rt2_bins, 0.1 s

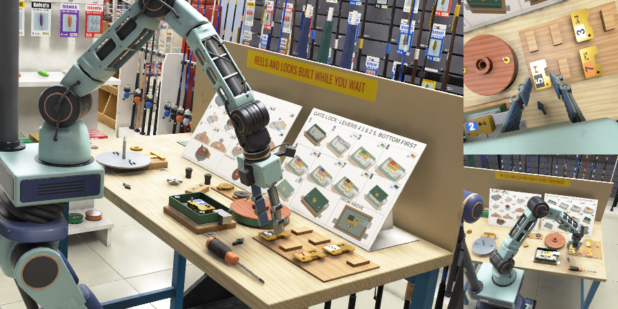R 419 -387 914, 34 2 -94, 6 -100 1, 48. Base. Camera -475 -1557 1480, 53 81 -27, 85 -52 9

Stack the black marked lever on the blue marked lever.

0 128 128 125 128 128 128 166 128 128 128
